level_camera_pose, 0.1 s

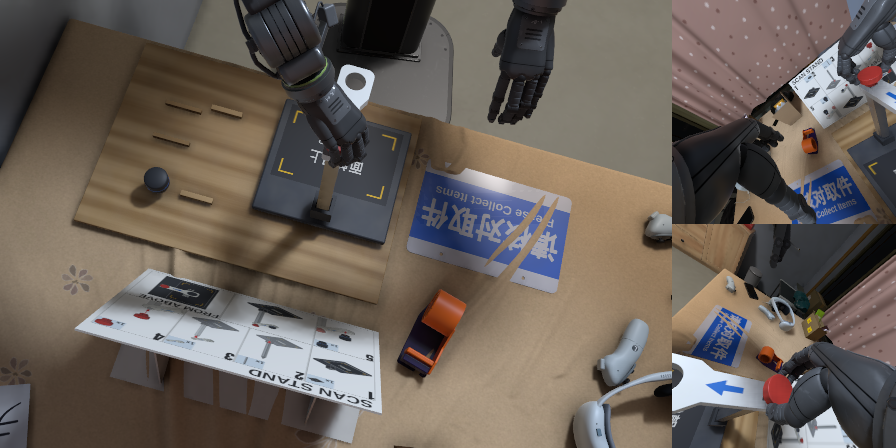R 78 829 386, -2 100 1, 77 2 -64, 31, tips 12 17 104, 18 61 105, 4 61 105, -11 56 102, -23 58 92. L 286 766 448, 0 100 0, 8 0 100, 81, tips 13 10 103, 18 -89 104, 3 -90 105, -11 -90 102, -24 -88 86. Base. Camera 1164, 9 95 30, 100 -9 0
R520707347498600501577502436031t500500500i500500500m500500500r500500500l500500500 L572691362500600500508500600081t500500500i500500500m500500500r500500500l500500500 B500500500

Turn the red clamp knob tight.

R520707347499600501548501412016t503522494i499486497m500491498 L572692362
